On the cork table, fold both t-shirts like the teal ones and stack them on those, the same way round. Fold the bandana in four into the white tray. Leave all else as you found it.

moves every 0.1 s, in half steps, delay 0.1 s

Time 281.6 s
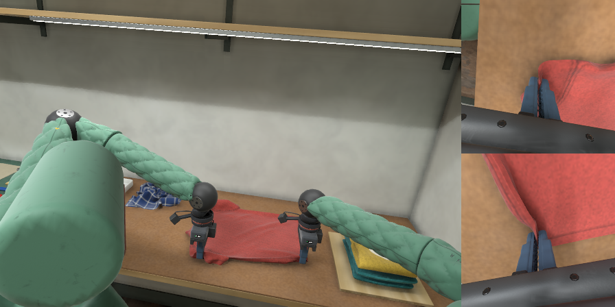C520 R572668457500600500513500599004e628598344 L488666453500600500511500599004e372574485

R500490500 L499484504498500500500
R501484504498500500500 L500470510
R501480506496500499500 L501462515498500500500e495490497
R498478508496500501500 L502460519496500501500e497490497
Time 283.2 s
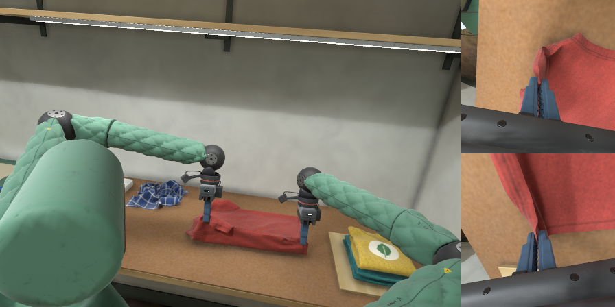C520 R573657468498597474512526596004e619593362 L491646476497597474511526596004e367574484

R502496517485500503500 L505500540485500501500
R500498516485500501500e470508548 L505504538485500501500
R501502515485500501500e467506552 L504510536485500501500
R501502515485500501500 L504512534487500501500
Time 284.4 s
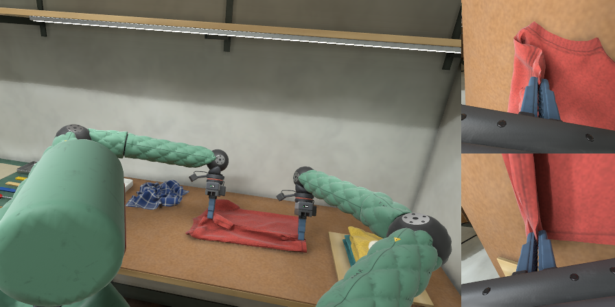C520 R574662477495587451511549586004e605590381 L493659498495587451510549586004e375587489

R500506502e482508523 L501518506
Re488512518
R501498496
hold
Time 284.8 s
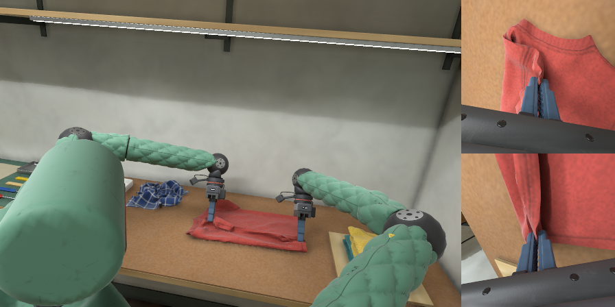C520 R574663478495587450512550586004e603589383 L493662499495587450509550586004e377590490

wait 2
R501498496
L501496496
hold
R501496496500500502500
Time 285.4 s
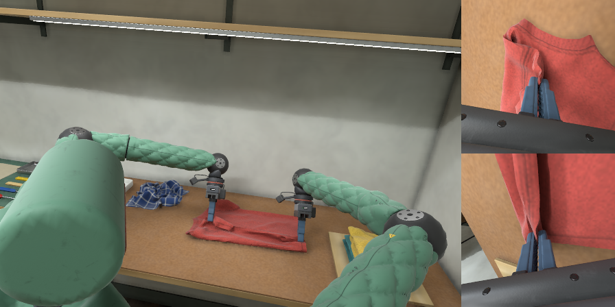C520 R575663478495587450512550586004e603589383 L493662499495587450509550586004e377589490

hold
hold
R502496500500500502526 L500496498500502502526
R501494502501502502500 L502494500
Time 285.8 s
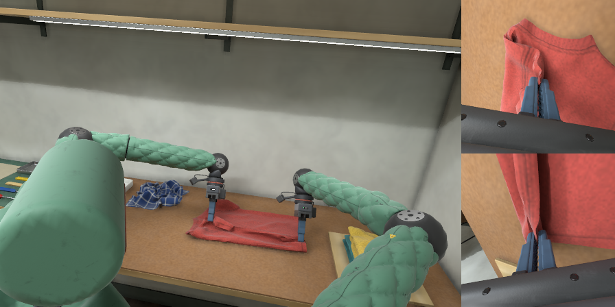C520 R575663478495586450511550586004e603589383 L493662499495587451509550586004e377589490

R500494500501502502500 L502496500501500502500
R500494500 L500496500
R502492511 L502492511
R504486526 L504488526
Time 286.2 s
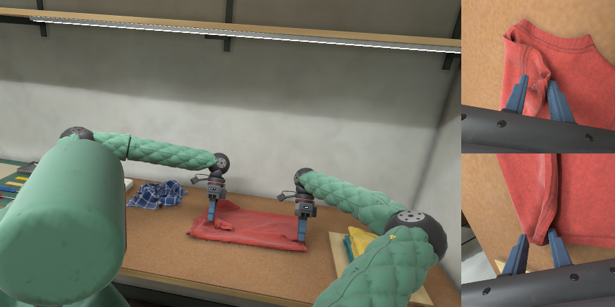C520 R575663479493587450511550586030e603589383 L493662500493587451509550586030e378589490

R505476538504500499500e463504543 L507480539502500500500
R506468543509500498500 L508470543508500500500
R508452545517500498500 L508452545517500498500
R506448543523498497500 L505446538524500495500e515468495
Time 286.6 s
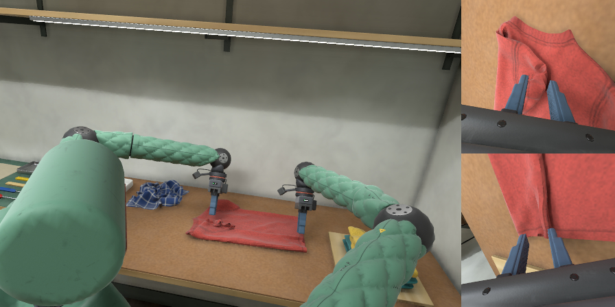C520 R576659486493588453512548587030e599588387 L495659508493588453509548587030e380588490

R504462528517498498500 L503462523517500498500e515478497
R502484509 L501482506508500500500
R502500500
hold
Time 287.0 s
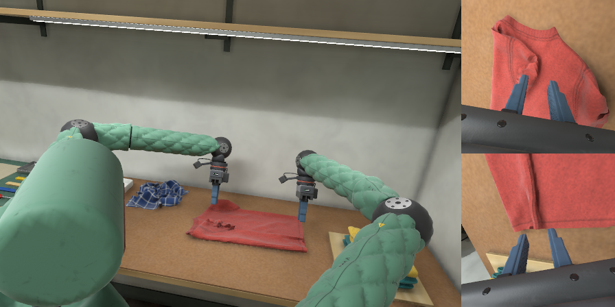C520 R577651493495593462511538592030e598585388 L495651513495593463510537592030e380583489

R501496502504500499515 L501496502502500499515
R505484524515502497500 L502484519513500497500
R509472547526500496500 L501472537526500496500
R511468560532500495500e481500518 L501466548532500495500
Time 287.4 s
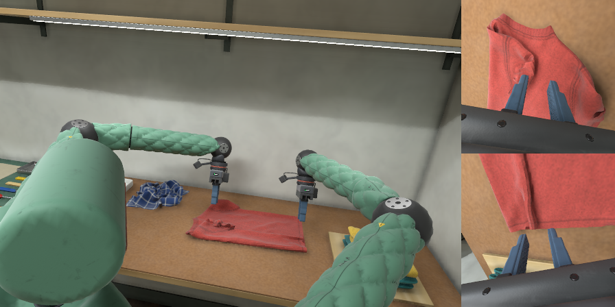C520 R577651495495594466512534593036e598584388 L495651516496594467510534594036e380582489

R512472564534500496500e480502522 L503470550531500497500
R512488571528500496500e469516534 L508488551528500496500
R515504575523500497500e459528550 L512504554523500497500
R512516579519500496500e452538556 L513516557521500499500
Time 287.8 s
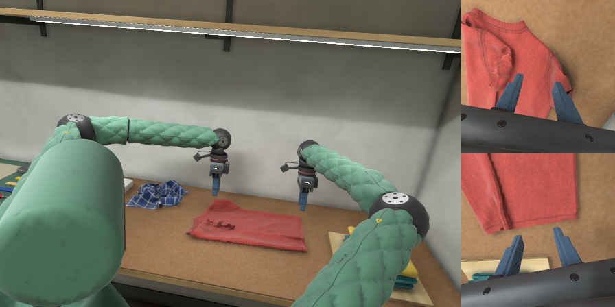C520 R580646509498599488513513598045e595583390 L496646526499599488511512599045e379577487

R511516575519500496500e452540555 L515514551519500498500
R505508546 L510506529
R503498513506500499500 L502498509504500499500
hold
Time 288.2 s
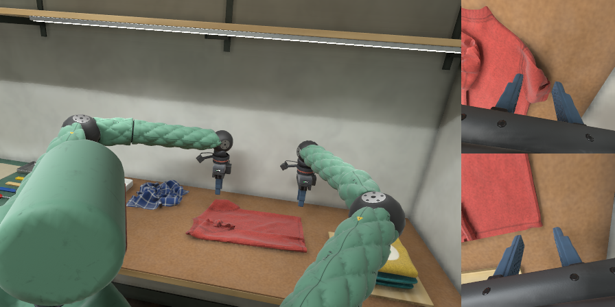C520 R582650524500600499513501599045e588587397 L499649537500600499511501599045e382578488

hold
hold
hold
L502500499
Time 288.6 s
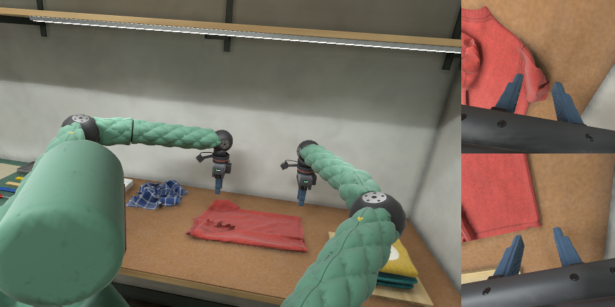C520 R582649524500600500513500599045e589587397 L499649537500600500511500599045e382578488

R500498498
hold
hold
hold
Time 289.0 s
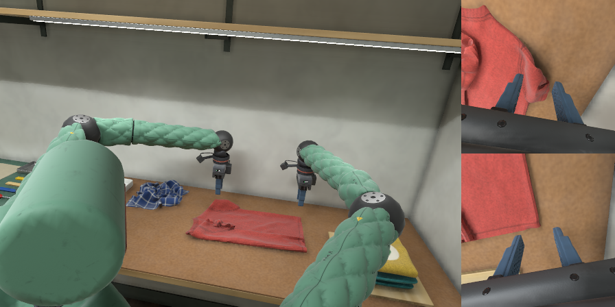C520 R582649525500600500513500599045e589587397 L499649537500600500511500599045e382578488

R496518489500500500495 L512514503500506500500e531514507
R494540482 L524530510500514500500
R496554481 L534540512502518500500
R495550485 L532536514502516499500
